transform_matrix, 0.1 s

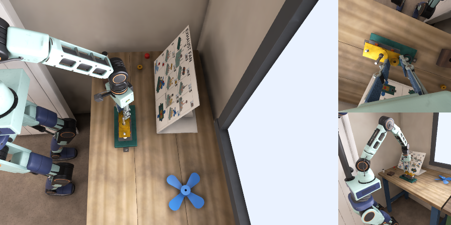R 504 -32 113, 0 -1 -100, -58 81 -1, 34. Base. Camera 568 -545 1058, 12 46 -88, 99 -11 8
matrix: -0.812 -0.584 0.000 0.504 -0.584 0.812 -0.006 -0.032 0.004 -0.005 -1.000 0.113; gripper: 0.034
base: 0.000 0.000 0.000

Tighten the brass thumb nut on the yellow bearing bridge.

matrix: -0.538 -0.843 -0.002 0.504 -0.843 0.538 -0.005 -0.032 0.005 -0.001 -1.000 0.113
